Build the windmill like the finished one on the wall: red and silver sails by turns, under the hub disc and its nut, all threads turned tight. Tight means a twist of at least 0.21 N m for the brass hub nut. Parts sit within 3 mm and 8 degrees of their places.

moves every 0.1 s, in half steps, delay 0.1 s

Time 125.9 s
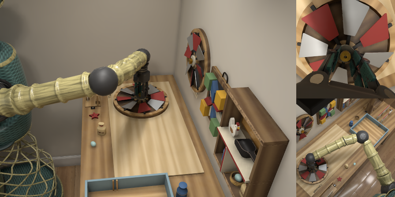C535 R499748622501600500417501555037e461664511

R499500502500496500500
hold
hold
R500500500500520500481
R500500500500544500500
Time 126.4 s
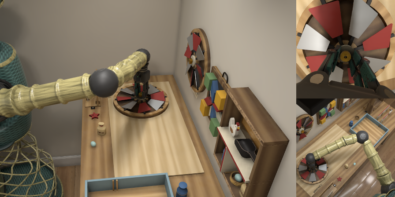C535 R499748622501600500415501553037e461663511

R497498501500568500500e496486505
R498498499500590500500
R498498499500602500500e490472509
R498498499500604500500
R498498499500606500500e490472511
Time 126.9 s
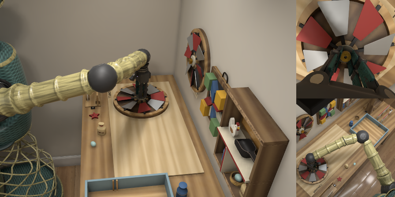C535 R499748622500600500476500597027e459657514

R497498501500606500500
R498498499500606500500e486466516
R498498499500606500500
R500498500500606500500e485466518
R500498500500606500500
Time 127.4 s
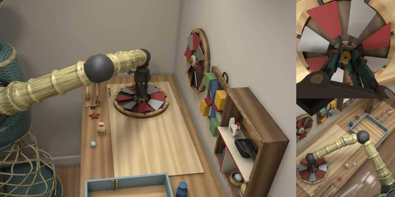C535 R499748622500600500570500571027e456648518

R500498500500606500500e482464523
R500498500498606499500
R500498500498606499500e479462531
R500498500498606499500
R500498500498606499500e475460536
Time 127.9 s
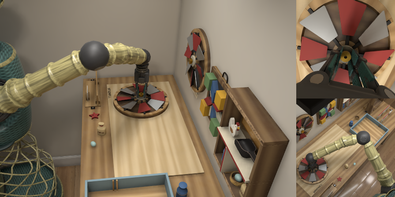C535 R499748622500600500598500478027e450638526

R500498500498606499500
R500498500500606500500
R500498500498604499500e470460545
R500498500498604499500
R500498500498606499500e464462551
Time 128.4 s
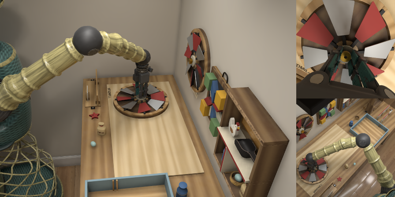C535 R499748622500600501533501406027e442627537

R500498500498606499500
R501498498498606499500
R501498498498606499500e460468562
R501498498498604499500
R501498498498604499500e456476568
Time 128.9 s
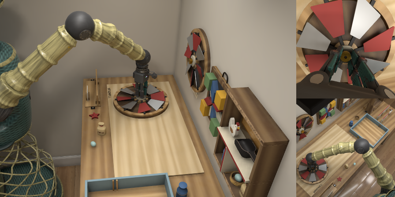C535 R499748622500600501437501422027e432618553

R501498498496606499500
R501498498496606499500e457484572
R501498498498606499500
R501498498498606499500
R501498498498604499500e454498573
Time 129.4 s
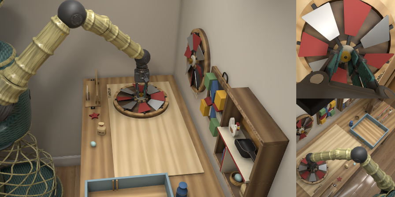C535 R499748622500600501401500513027e420615572

R501498498498604499500
R501498498498600499500
R501496498498566499500e472504545
R501496498498524499500
hold
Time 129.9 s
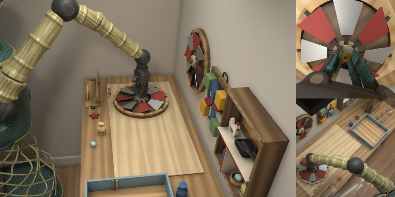C535 R499748622500600501439499579027e413615584

hold
R500500500500500500500
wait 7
R501498498500498500510
R501498498498490499500
R501498498498458499500
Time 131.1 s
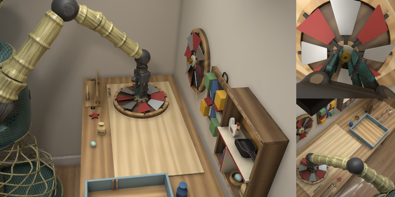C535 R499748622500600501439500579027e413615584

R501498498500426500500
R501498498500412500500e535494440
R501498498500408500500
R500498500500408500500
R499500502500410500500e538506439
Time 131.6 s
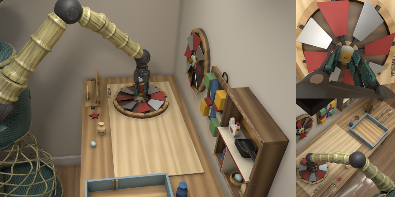C535 R499748622500600500402500518037e421615570

R500500500500412500500
R501500498500412500500
R497500501499410502500e536516443
R497500501500416500500
R500500500500450500500
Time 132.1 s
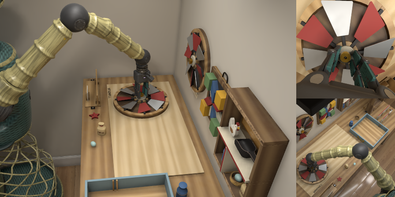C535 R499748622500600500422500437037e431618554

R500500500500484500500
hold
hold
R500500500500506500481
R500498500500514500500
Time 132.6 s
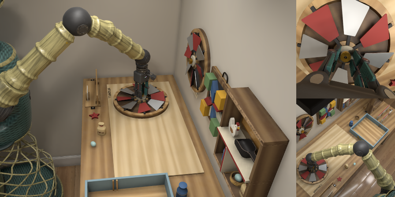C535 R499748622501600500432501427037e431618554

R499498502500530500500e494496513
R500498500500542500500
R500498500500546500500
R500498500500544500500
R500498500500528500500
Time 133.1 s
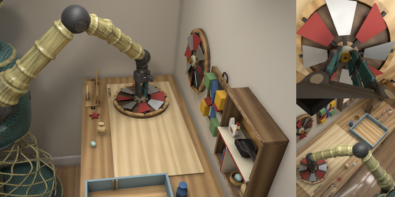C535 R499748622500600500412500453028e428617559

hold
hold
R500498500498520499500
R500498500498540499500
R500498500500546500500e483494526
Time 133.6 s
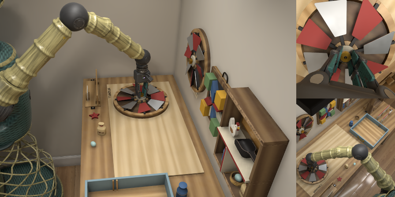C535 R499748622500600500405500470027e425616564

R500498500500544500500
R500498500500528500500
hold
hold
R500498500501520498500
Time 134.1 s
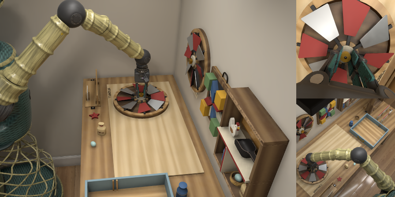C535 R499748622500600500400500494027e423615567

R500498500501540498500e484496522
R502498501500546500500
R503498499500542500500
R501498498498526499500
R501498498499510497500
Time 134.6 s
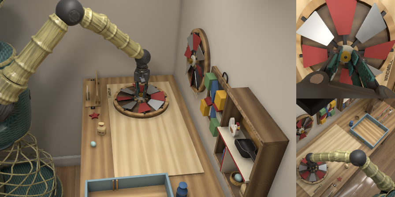C535 R499748622500600501404500526027e420615573

hold
hold
R501498498498520499500
R501498498500536500500
R501498498500542500500e485500525
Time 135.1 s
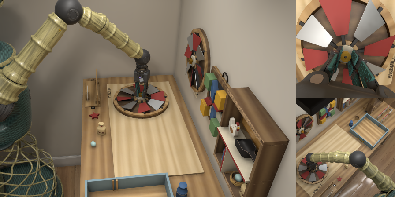C535 R499748622500600500407500537027e418615576

R501498498498540499500
R503498499498526499500
hold
hold
hold
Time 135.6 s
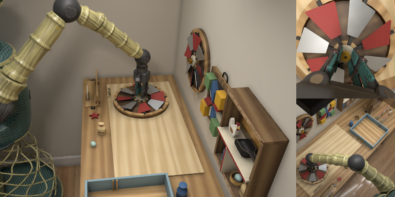C535 R499748622500600500418500557027e416615580

R501498498501510498500
R501498498501520498500
R501498498498526499500
R501498498498526499500
R501498498500516500500e496500505
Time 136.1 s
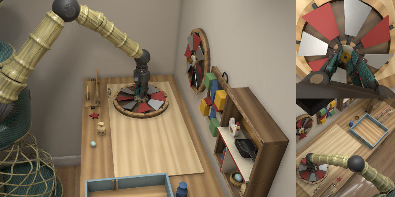C535 R499748622500600500426500568027e414615583

R501498498500508500500
hold
hold
R500500500500500500500
hold
hold
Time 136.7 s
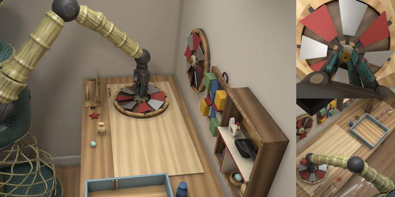C535 R499748622500600500429500571027e414615583

hold
R500500500500500500533
hold
hold
hold
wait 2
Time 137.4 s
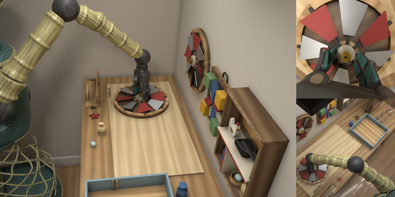C535 R499748622500600500429500571060e414615583

R500494500
R501484498500502500500
R499468497501502498500
R493450496502502494500
R484434490505500491500
R472424482510500484500e438436458
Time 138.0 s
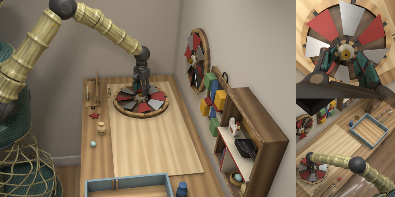C535 R498740621503600501430501572060e407608580

R458424473513500479500
R446426467514500477500
R438434464513500479500
R436448464510500482500
R444462464509500486500
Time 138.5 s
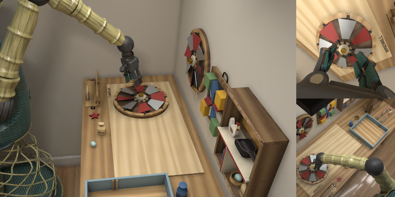C535 R484720613523596514431506572060e383590565

R458476473506500489500e450470456
R473486485504500493500e470482471
R487494494e487494489
Re499500497
hold
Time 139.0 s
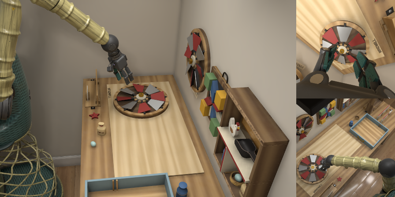C535 R476715608530594518431508572060e375585558

hold
hold
hold
hold
hold
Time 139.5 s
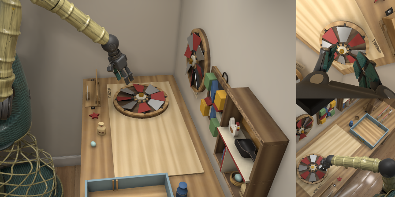C535 R476715608530594518431508572060e375585558

hold
hold
hold
hold
hold
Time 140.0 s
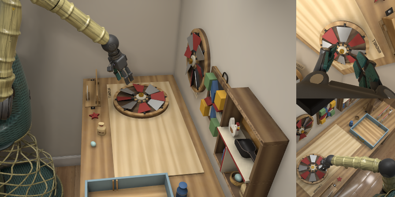C535 R476715608530594518431508572060e375585558

done
